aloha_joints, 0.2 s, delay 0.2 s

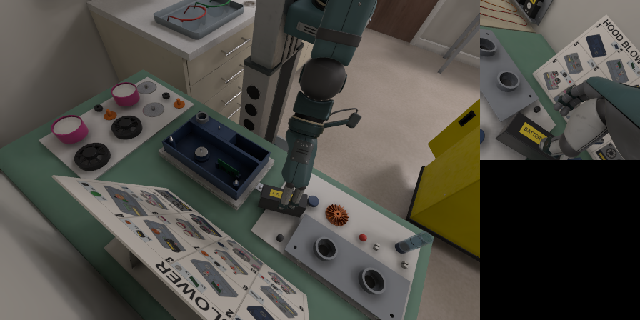R joints 73 41 115 -13 0, 234 -517 120, 0 0 -100, 29 -96 1, 49, tips 15 15 124, 24 78 126, 6 79 126. Torso joints 738. Base. Camera 261 -789 563, -29 50 -81, 81 58 6
[1.272, 0.713, 1.999, -0.221, 0.004, 0.51, 0.015, 0.015, 0.124, 0.024, 0.078, 0.126, 0.006, 0.079, 0.126, 0.738, 0.000, 0.000, 0.000]

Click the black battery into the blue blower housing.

[1.272, 0.714, 1.992, -0.207, 0.003, 0.51, 0.015, 0.014, 0.124, 0.024, 0.078, 0.126, 0.006, 0.079, 0.126, 0.738, -0.033, -0.001, 0.055]
